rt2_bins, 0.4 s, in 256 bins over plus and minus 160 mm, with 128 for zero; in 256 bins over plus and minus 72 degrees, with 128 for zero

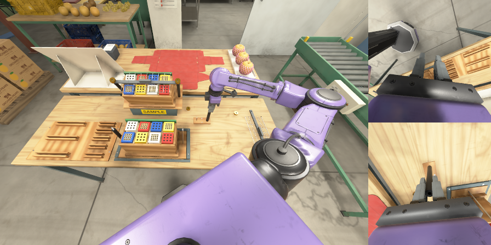R 425 -399 121, 0 0 -100, -85 53 0, 17. L 310 384 322, 0 0 -100, 94 35 0, 26. Base. Head -31 57. Camera 111 -36 666, 47 -28 -83, -51 -86 0

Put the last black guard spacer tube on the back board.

0 128 128 155 128 128 128 224 128 128 128 128 128 128 185 128 128 128 128 128
